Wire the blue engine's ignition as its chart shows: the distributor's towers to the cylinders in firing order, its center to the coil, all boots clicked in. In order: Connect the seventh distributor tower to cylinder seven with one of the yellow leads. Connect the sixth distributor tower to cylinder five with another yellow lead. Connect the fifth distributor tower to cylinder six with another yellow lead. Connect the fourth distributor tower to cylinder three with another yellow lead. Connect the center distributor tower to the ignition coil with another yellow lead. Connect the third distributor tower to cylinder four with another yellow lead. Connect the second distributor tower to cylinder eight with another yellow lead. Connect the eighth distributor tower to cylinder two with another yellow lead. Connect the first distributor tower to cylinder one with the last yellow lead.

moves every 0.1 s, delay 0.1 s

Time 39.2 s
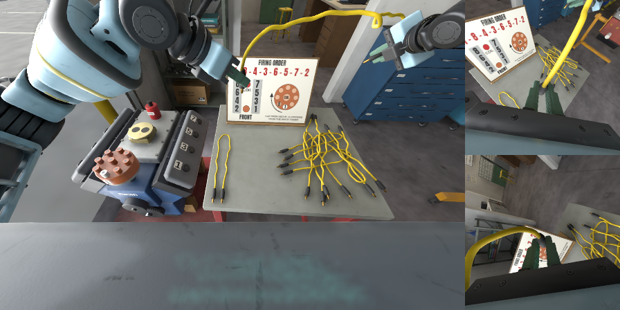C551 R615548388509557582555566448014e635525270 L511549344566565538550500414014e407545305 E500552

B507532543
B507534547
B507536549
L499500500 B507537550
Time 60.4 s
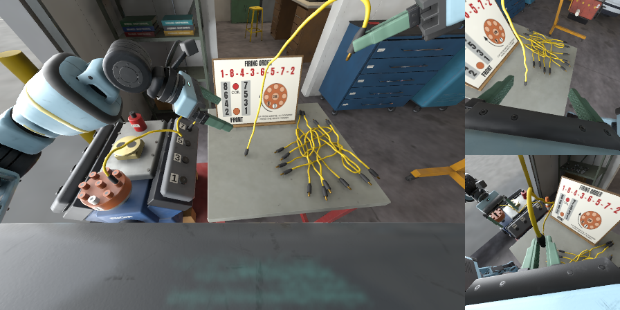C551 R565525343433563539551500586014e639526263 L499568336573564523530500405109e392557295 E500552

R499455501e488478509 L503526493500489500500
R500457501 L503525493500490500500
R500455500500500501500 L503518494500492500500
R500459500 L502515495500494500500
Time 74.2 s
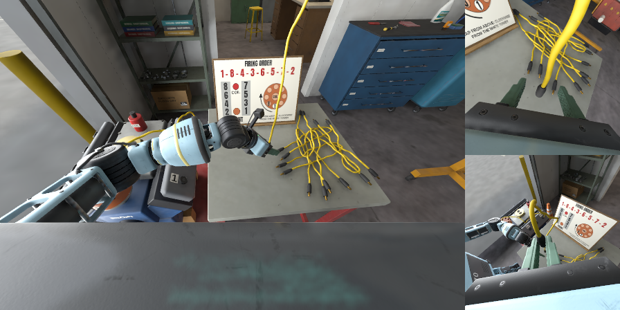C551 R565493344433563539550500586014e628511271 L540613346567568530549489414057e430579303 E500552

L500500500500500501460
L500499501500500500471
hold
hold
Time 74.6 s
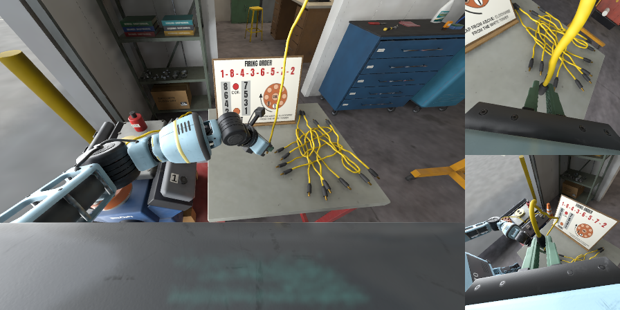C551 R565493344433563539550500586014e628511271 L539613346565570529549490414015e431578303 E500552

hold
R501504503499504501500 L496495501500501500500
R502510507497508503500 L490488502
R503519512494515505500e508505493 L482477504501502500500
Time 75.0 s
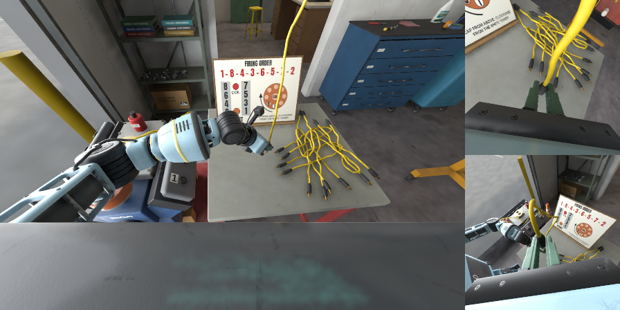C551 R565494345434563541554502584014e628511271 L538611347566570529549490413014e430578303 E500552

R504527517492521507500e510508491 L476469505502504500500
R505530519491524508500e509509493 L471462507502505500500
R506533521491525509500e508510495 L468461508502505501500
R506532521493526510500e508509493 L468459508502505501500
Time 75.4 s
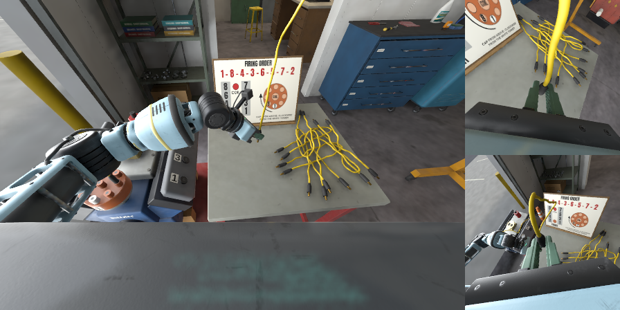C551 R567506352442562552576518563014e632514268 L527598349567569527544492411014e421571304 E500552

R506533521493526511500e507510495 L468459507502505500500
R507532521495527512500e505508497 L468457508503505499500
R507534521496527513500e504506497 L468460508502505500500
R507532521497526513500e503505498 L468458508502505500500
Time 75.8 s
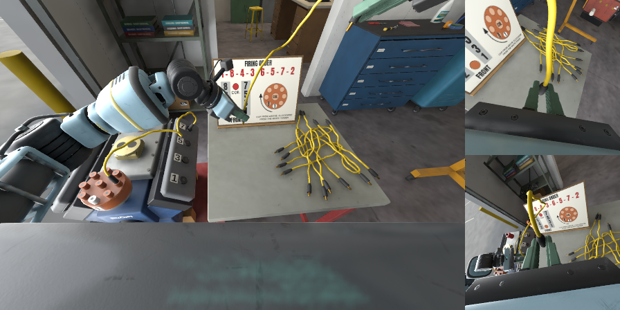C551 R570521361455559567589537527014e635518266 L513580353569568525538495407014e410562304 E500552

R507531521498526513500 L468458508502505500500
R507534521499527513500 L467460508502504500500
R507531520501527513500 L468459508503504500500
R508531520502526513500 L469461507502505500500
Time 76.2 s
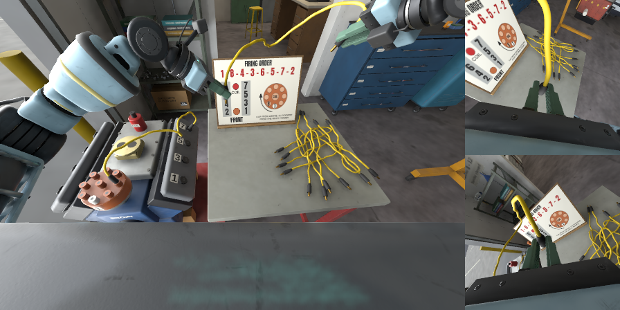C551 R573535371473554580584554491014e635520267 L499562356571567522531499405014e403554302 E500552

R508527518503523512500 L473466506502504499500
R506520513503518509500 L480474505501503499500
R503512508503512506500 L487484503501502500500
R502505504502506503500 L494492501
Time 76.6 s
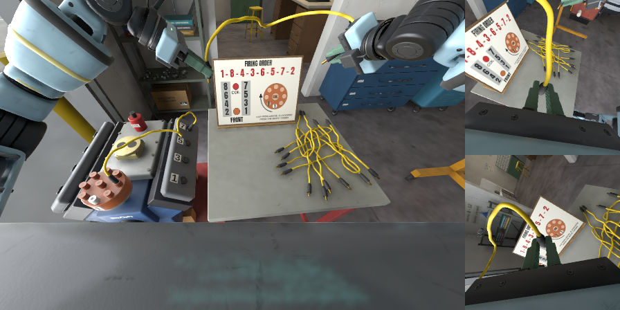C551 R575545377490548587568567471014e633524272 L488549359572566520526500403014e400548300 E500552

R501502501
hold
hold
hold
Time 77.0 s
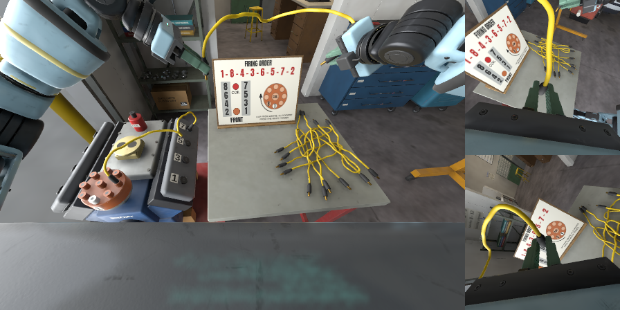C551 R575546378492547588566568469014e633525273 L487547359572566520525501403014e399547300 E500552

hold
hold
B500501503
B499503512
B498507526
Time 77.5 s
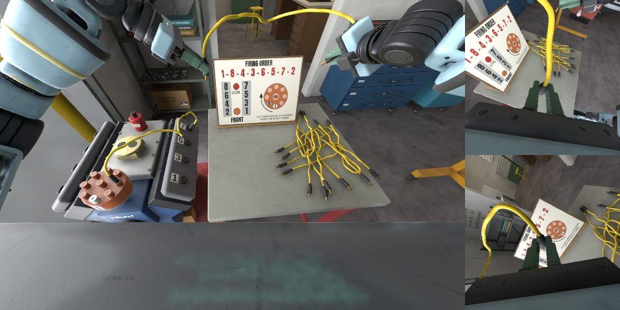C551 R575546378492547588566568469014e633525273 L488547359572567520525501403014e399547301 E500552

B497511540
B496514553
B495516562
B495518569
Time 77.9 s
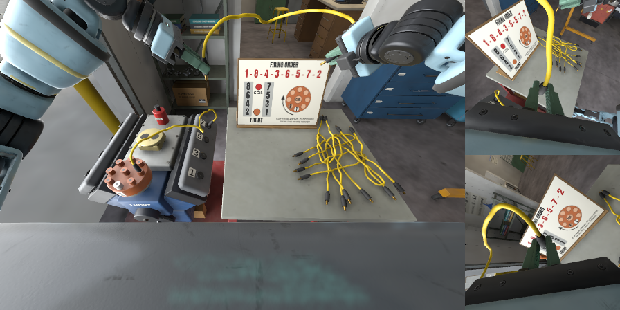C551 R575546378492547588566568469014e635525270 L487548359572567520526501403014e402547303 E500552

R501500499500501500500 B495519573
R500500500 B494519574
B494518571
R500499499 B495517565
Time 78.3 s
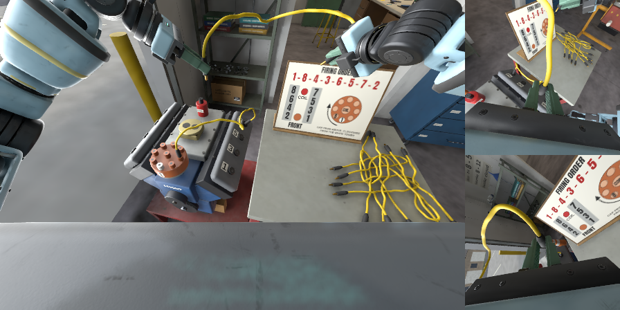C551 R576546378493547588566568469014e635525270 L488548359572566520526501403014e402547303 E500552

B496515557
B497512546
B498508533
B499504518
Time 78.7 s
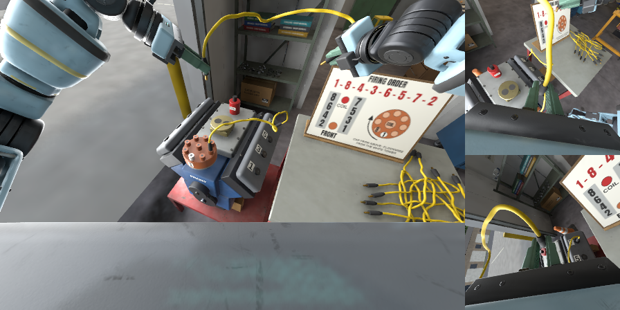C551 R576546378493547588566568469014e634525272 L488547359572566520525501403014e401547302 E500552

hold
hold
L501500501
hold
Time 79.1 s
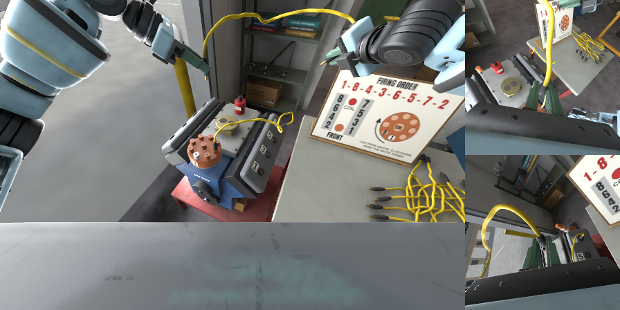C551 R576546378493547588566568469014e632525274 L488547359572567520525501403014e399547300 E500552

hold
hold
hold
hold
R500508500 L500505500
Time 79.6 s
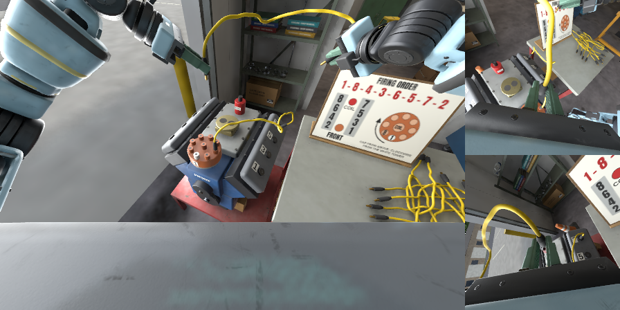C551 R576546378493547588566568469014e632525274 L488547359572566520525501403014e399547301 E500552

R500519500 L500511500
R500536500 L500519500
R500547500 L501527501
R499556500e501521504 L501535501
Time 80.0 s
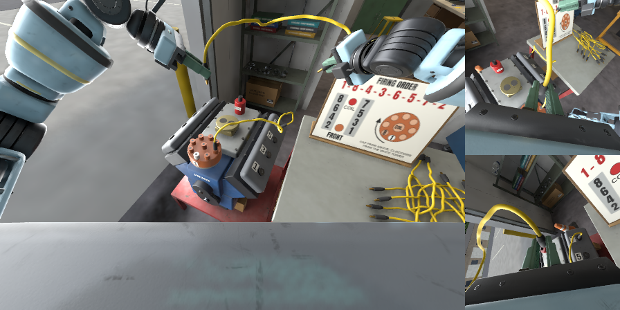C551 R576554378493547588566568469014e633529274 L488552359572566520525501403014e399549300 E500552

R499558500e499521506 L501540501
R499559500e498524506 L500541500
R500560499e497528507 L500542500499500500500
R500557499e496527506 L500539501
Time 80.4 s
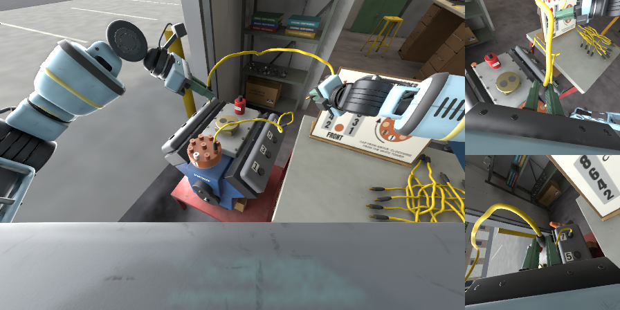C551 R575579378493548588566568468014e633539276 L488569359572567519525501403014e397558298 E500552

R499560499e494530508 L501543500
R499558500e492530508 L501537501
R499559500500500499500e490531507 L500535500
R496553501e488530507 L500529500
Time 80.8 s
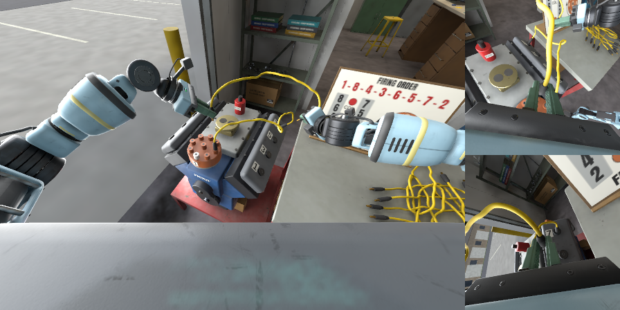C551 R575604378493548588566568468014e630551279 L488586359572567519525500403014e396567295 E500552

R494549502e486528508 L500527500
R489540504e484525511 L500526501
R484531507 L500524501
R482526508e481524509 L500521500
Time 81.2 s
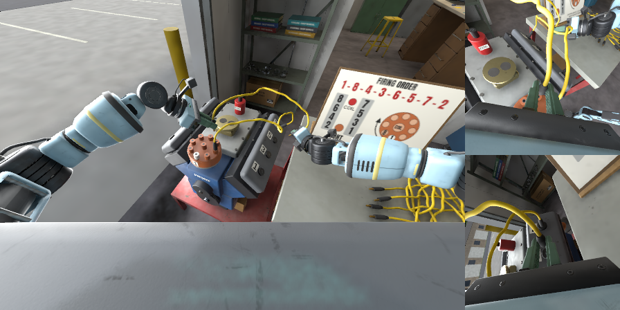C551 R572625380493547588566568469014e624563283 L488598360572567519525500403014e396572293 E500552

R483521508e482523506 L500517500
R487516505 L500513500
R491511503 L500509499
R496505502 L500503500
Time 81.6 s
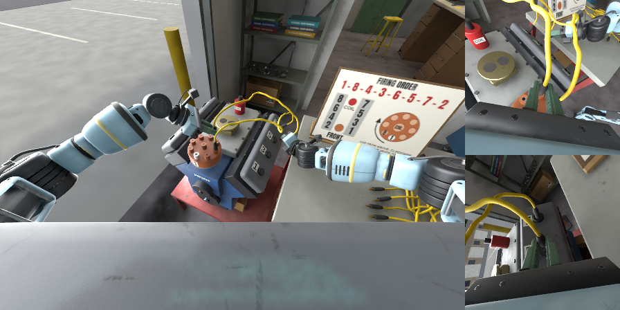C551 R565635383493547588566568468014e617572287 L488606360572567519525500403014e397576292 E500552

hold
hold
hold
hold
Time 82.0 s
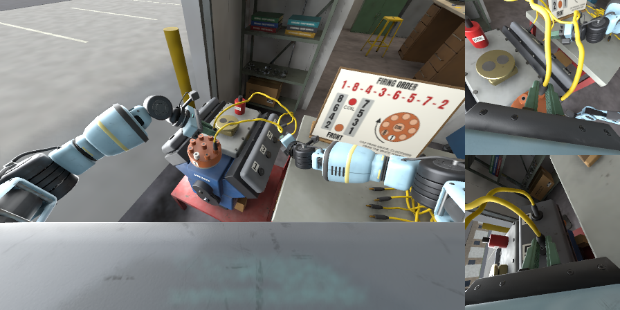C551 R564636384493547588566568469014e616573287 L488607360572567519525500403014e397576292 E500552

hold
hold
hold
hold
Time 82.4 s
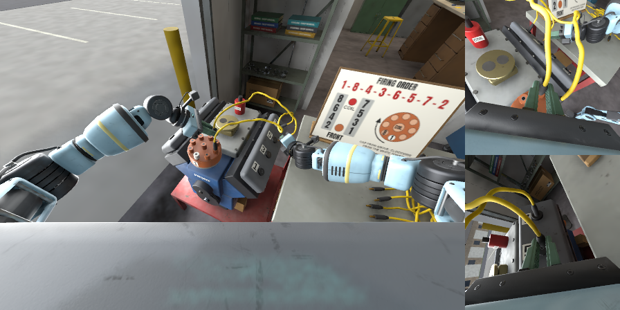C551 R564636384493547588566568469014e616573287 L488607360572567519525500403014e397576292 E500552

hold
R497498502 L502503499
R494497504500500501500 L504507499
R494498504 L504507499
R497501503 L501505500500500501500
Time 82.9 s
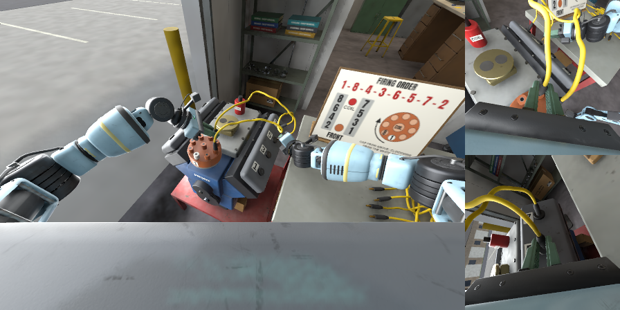C551 R562636385493547588566568469014e615573288 L489609359572567519525500403014e398577292 E500552

R498502502 L500504500
R497503501 L500504500
R497504501 L500505500
R497504501 L500505500
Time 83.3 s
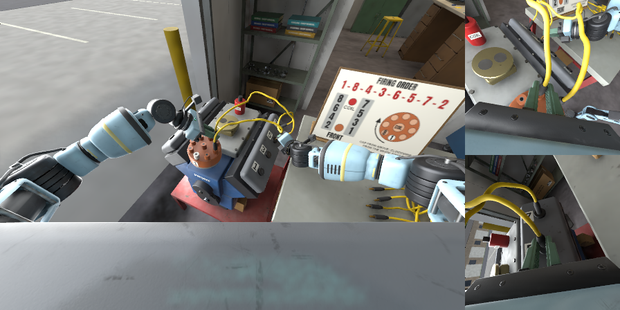C551 R561636385493547588566568469014e613574289 L489611359571567519525500403014e398577292 E500552

R496504501 L500506500
R497504501 L500505500
R497503501 L500505500
R498502501
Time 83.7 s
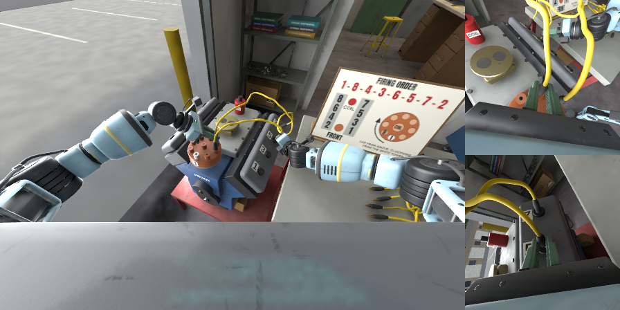C551 R560638386493547588566569469014e612575290 L489612360572567519525501403014e399578292 E500552

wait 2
R496504502 L500506501
R494507503 L500510501
R493508503 L500511501
R493508503 L500512500
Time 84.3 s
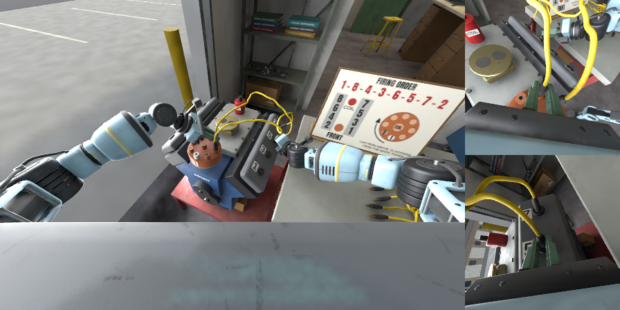C551 R559639387493547588566569469014e611576290 L489613360572567519525501403014e399579292 E500552

R492510504e493509501 L500515501
R491511504e493511500 L501516501
R493509503 L501513501
hold
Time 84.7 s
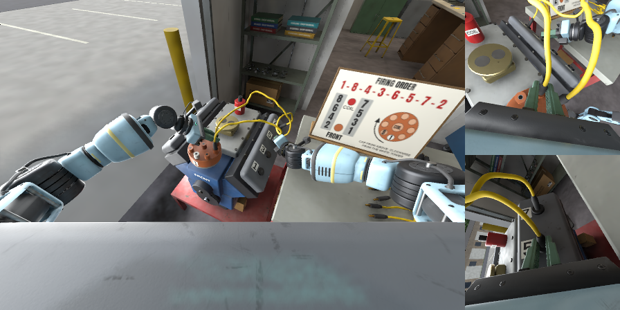C551 R559640388494546589566569469014e609579290 L489615360572566520525501403014e399580292 E500552

hold
R495506502 L501508501
R498502501 L501504501
R499500500 L501501501
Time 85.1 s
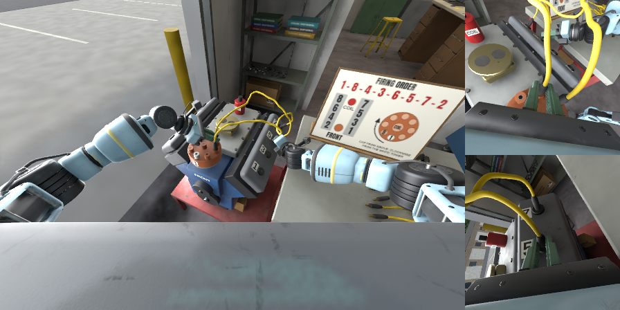C551 R559640387494546589566569469014e609579290 L489615360572566520525501403014e399580292 E500552

R500499500 L500499501
R500498500
L500499500500500500500
hold
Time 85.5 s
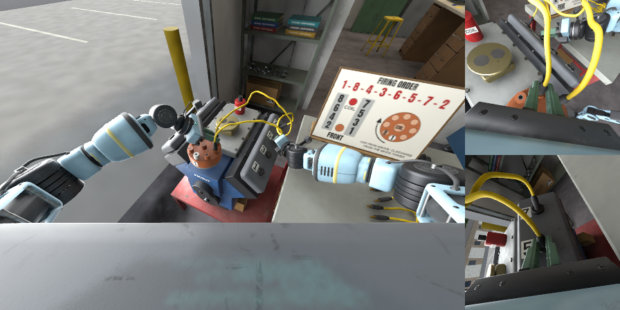C551 R559640386493547588566568468014e610578288 L489614359572567519525500403014e399580291 E500552

hold
R500500500500500500510 L500500500500500500510
R499500500501500500518 L500501500500500500511
hold
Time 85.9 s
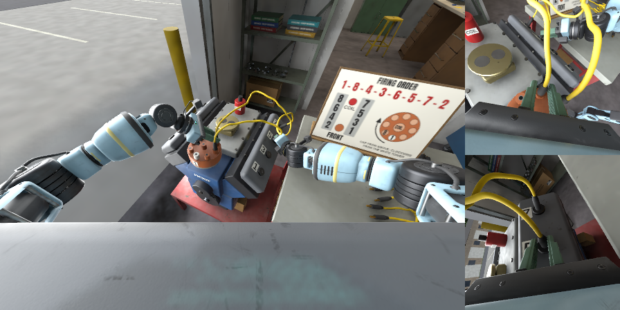C551 R559639387493547588566568469027e610578289 L490614359572567519525500403025e399580291 E500552

R500504498
R502499495 L498499500e497496500
R503495489 L496496499
R504489481 L493492497
